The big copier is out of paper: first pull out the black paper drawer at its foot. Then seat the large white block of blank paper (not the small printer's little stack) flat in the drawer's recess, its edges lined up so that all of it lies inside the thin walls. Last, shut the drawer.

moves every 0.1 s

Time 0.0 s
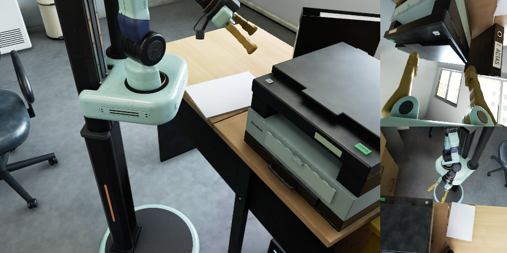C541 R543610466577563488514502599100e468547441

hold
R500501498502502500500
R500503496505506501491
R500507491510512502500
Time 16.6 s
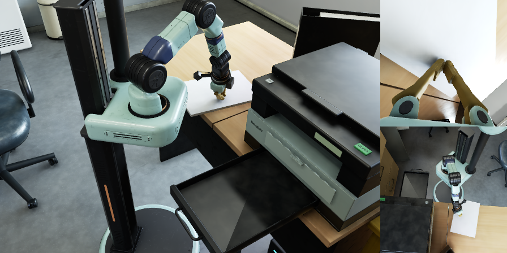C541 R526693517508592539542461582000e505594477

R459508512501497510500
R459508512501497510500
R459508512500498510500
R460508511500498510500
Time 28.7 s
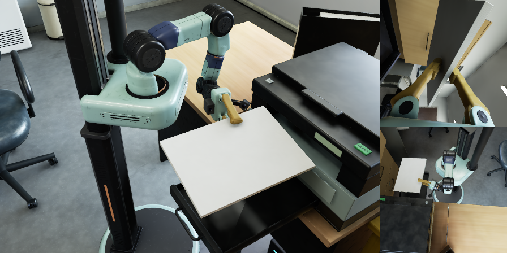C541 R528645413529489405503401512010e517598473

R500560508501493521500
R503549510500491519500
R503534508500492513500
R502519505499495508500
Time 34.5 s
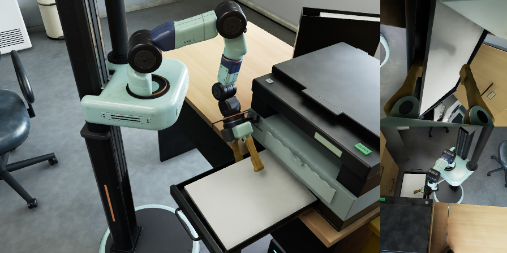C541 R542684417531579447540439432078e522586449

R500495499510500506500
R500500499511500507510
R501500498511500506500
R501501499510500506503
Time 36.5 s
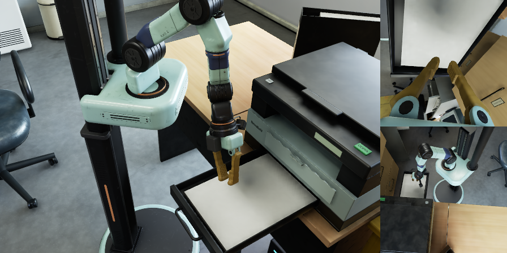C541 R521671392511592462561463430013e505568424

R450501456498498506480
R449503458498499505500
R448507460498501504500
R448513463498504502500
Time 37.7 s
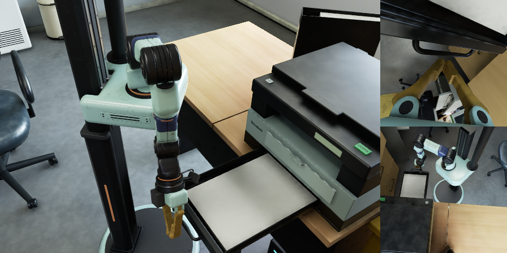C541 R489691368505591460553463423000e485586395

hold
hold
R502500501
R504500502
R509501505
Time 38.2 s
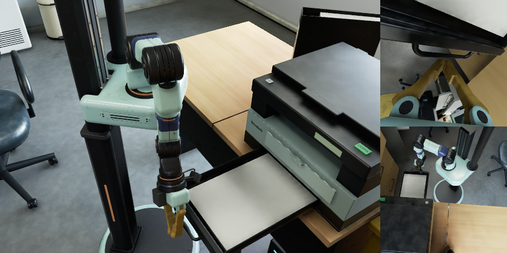C541 R491691369505591460553463423000e486586395

R515501509
R524501514501500499500
R532501519502500498500
R539501523504499496500
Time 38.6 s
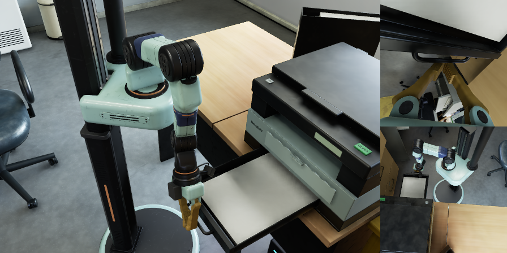C541 R501691375507592461552464423000e495586399

R543502525506499493500
R544502526507500491500
R543501526508500491500
R543501525508500491500
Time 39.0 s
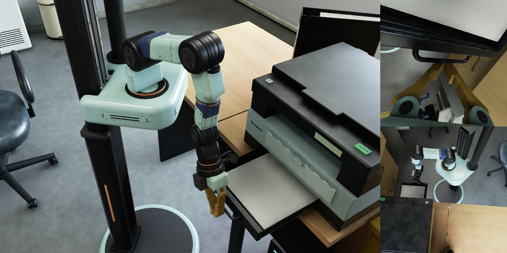C541 R519692386517594471548466419000e505586406

R543501525507499490500
R544501526507499490500
R544501526508499491500
R542501525507500492500
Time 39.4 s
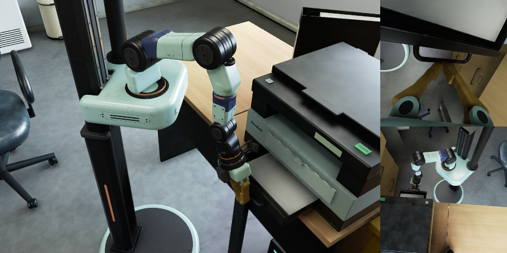C541 R538693397529594481544469416000e512587413

R540501524507500492500
R537500522506499492500
R532500519505499494500
R526500515504500495500
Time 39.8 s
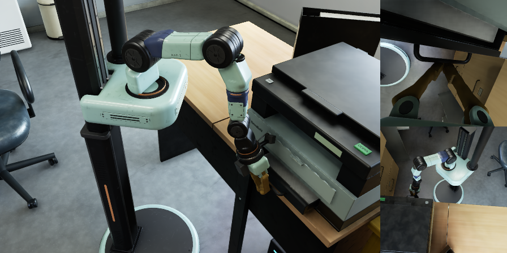C541 R552693406537592488542472414000e517590419

R521499512503500496500
R516499509
R512499507
R508499505
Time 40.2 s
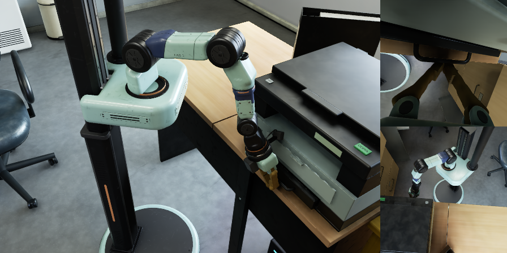C541 R559693409540591490541473413000e519591422

R506499504
R505499503
R505499503
R504499503
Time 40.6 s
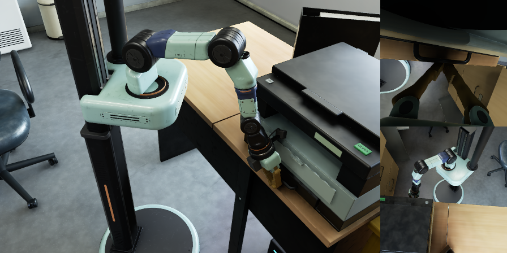C541 R560693410539591490541473413000e520592423

hold
hold
R499497499
R494495497500500499516
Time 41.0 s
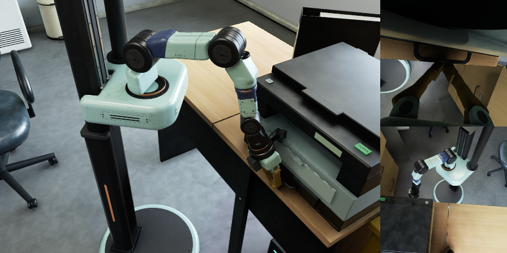C541 R560693410540591490541473413000e520592423

R486490492
R478485488500500500540
R476476485500500500540
R477470486500500500540
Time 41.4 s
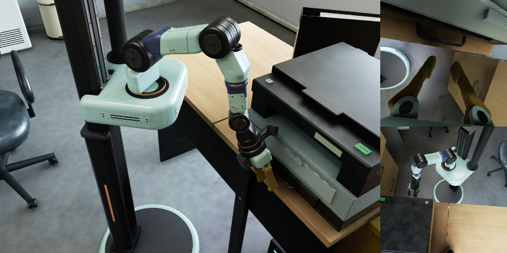C541 R552685405541591490541472413047e515584419

R483474490500500501536
R490482495
R497491498
R499498499
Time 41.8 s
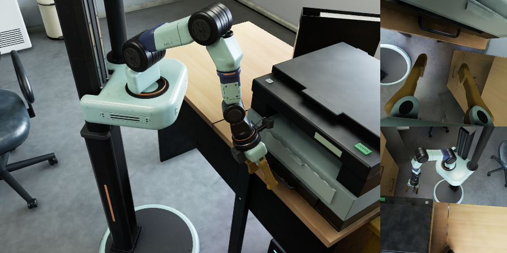C541 R548678403540591490541473413070e510576418

hold
hold
hold
hold
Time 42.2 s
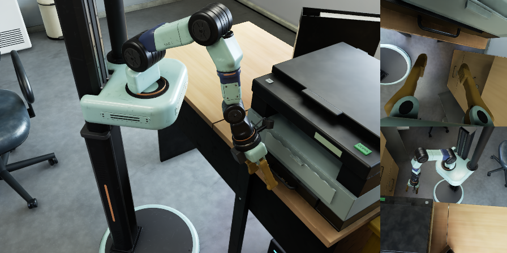C541 R548678403540591490541473413070e510576418

hold
hold
hold
hold
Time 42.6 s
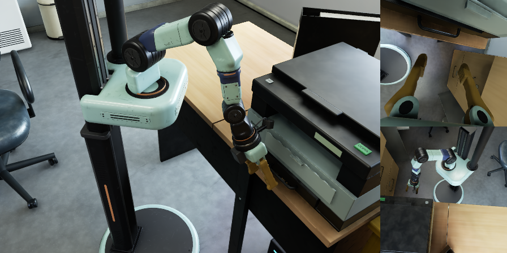C541 R548678403540591490541473413070e510576418

done
